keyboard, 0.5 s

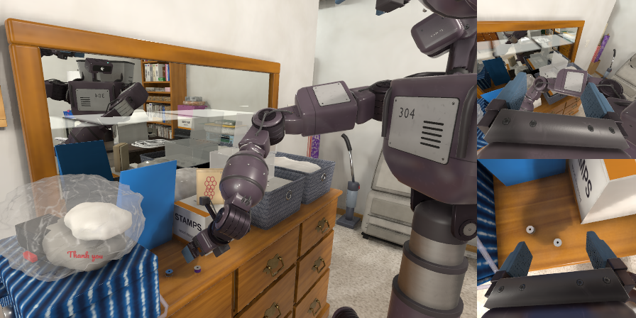R -94 432 707, -50 71 49, 67 -4 74, 94. L 253 -192 635, -29 12 95, 95 11 28, 94. Camera 518, 0 24 97, 100 -2 0

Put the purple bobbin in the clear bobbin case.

R> a6 w3 i2 e1 j5
